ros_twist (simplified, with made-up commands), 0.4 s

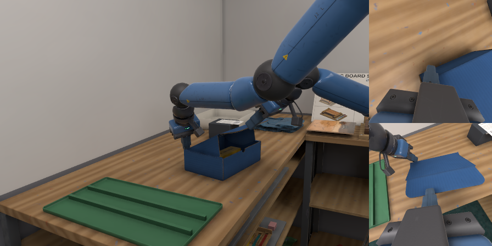R 471 39 176, 72 -1 -69, -1 -100 0, 0. L 693 102 76, 28 -36 -89, -49 -85 19, 0. Base. Camera -20 882 394, 66 -72 -21, -74 -67 -3

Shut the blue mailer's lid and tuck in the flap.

right_twist: {linear: {x: 0.039, y: 0.001, z: -0.081}, angular: {x: 0.00, y: -0.50, z: 0.01}}
right_gripper: {position: 0.000}
left_twist: {linear: {x: 0.000, y: 0.000, z: 0.000}, angular: {x: 0.00, y: 0.00, z: 0.00}}
left_gripper: {position: 0.000}
cmd_vel: {linear: {x: 0.000, y: 0.000}, angular: {z: 0.000}}
